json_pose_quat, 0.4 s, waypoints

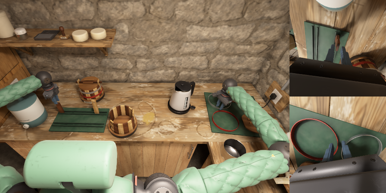R 680 -775 982, 0 0 -100, 95 31 0, 26. L 741 413 1045, 1 0 -100, 100 -8 1, 20. Base. Camera -91 -176 1873, 71 -4 -70, -5 -100 0
{"right": {"position": [0.680, -0.775, 0.982], "rotation": [0.001, 0.586, 0.810, -0.001], "gripper": 0.026}, "left": {"position": [0.741, 0.413, 1.045], "rotation": [0.001, 0.734, 0.679, 0.003], "gripper": 0.020}, "base": [0.000, 0.000, 0.000]}

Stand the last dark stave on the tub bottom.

{"right": {"position": [0.681, -0.775, 0.982]}, "left": {"position": [0.741, 0.413, 1.013], "rotation": [-0.001, 0.736, 0.677, -0.001]}, "base": [0.000, 0.000, 0.001]}
